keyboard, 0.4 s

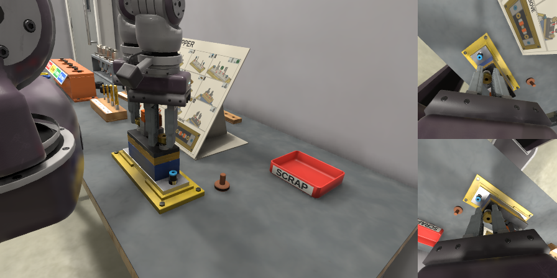R -75 203 430, 1 100 1, -99 0 13, 22. L -136 202 535, 0 100 0, 99 0 -12, 22. Base. Camera 317, 3 42 91, 100 -6 0

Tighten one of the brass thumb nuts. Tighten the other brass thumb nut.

R> d7 r1 w2 q38 z15 L> a8 s2 q38 z15
